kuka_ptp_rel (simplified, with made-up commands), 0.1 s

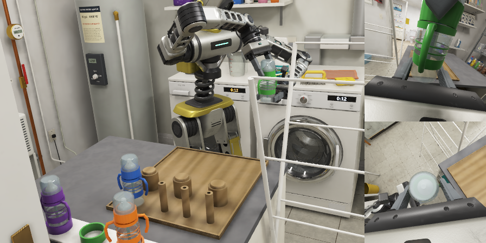R joints 122 18 -97 124 -95 83 102, 372 -7 296, 54 4 -84, 9 -100 1, 72. L joints 43 51 -75 121 0 6 -126, 375 -18 195, 30 -96 -1, -96 -30 0, 59. Torso joints 474. Base. Camera 1315 -1096 655, -76 54 -36, 60 79 -8

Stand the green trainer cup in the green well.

R: PTP_REL {A1 1.18, A2 -3.27, A3 -1.75, A4 1.86, A5 -4.03, A6 3.53, A7 7.48}
L: PTP_REL {A1 0.08, A2 -0.08, A3 -0.07, A4 -0.02, A5 -0.01, A6 -0.09, A7 0.02}
L: GRIP(49.0)
